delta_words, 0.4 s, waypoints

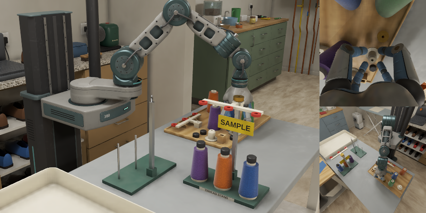R 300 546 1362, 0 100 0, 45 0 -89, 45, tips 0 -32 158, 32 0 157, 0 32 157, -33 0 158. Base. Camera 1398, 0 33 94, 100 -1 0

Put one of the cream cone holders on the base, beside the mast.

R down 1 tipaway 0 close 8t500505500i495500500m500496500r505500500 B500500500
